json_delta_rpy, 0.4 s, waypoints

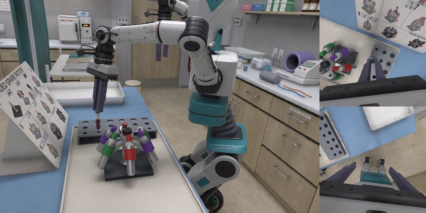R 299 57 281, 0 0 -100, 0 -100 0, 128. L 423 493 145, 8 15 -99, 87 -50 0, 15. Base. Camera 13 1221 486, 22 -90 -37, -96 -26 6

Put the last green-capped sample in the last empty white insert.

{"right": {"position": {"x": 0.3, "y": 0.3, "z": -0.4}}, "left": {"position": {"x": -45.2, "y": 27.5, "z": 60.6}, "rotation": {"roll": -6.9, "pitch": 4.2, "yaw": -0.3}, "grip": 0.00}, "base": {"forward": -0.3, "left": 0.0, "turn_left": 0.0}}
